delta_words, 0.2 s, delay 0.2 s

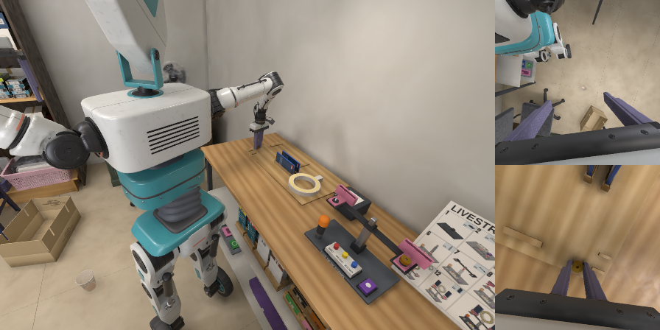R 108 695 1252, 0 100 0, -71 0 -70, 27. L -680 248 632, 0 100 0, -65 0 -76, 128. Base. Camera 720, 3 56 83, 100 -6 0

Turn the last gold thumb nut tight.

R left 1 up 13 close 9 B500500500
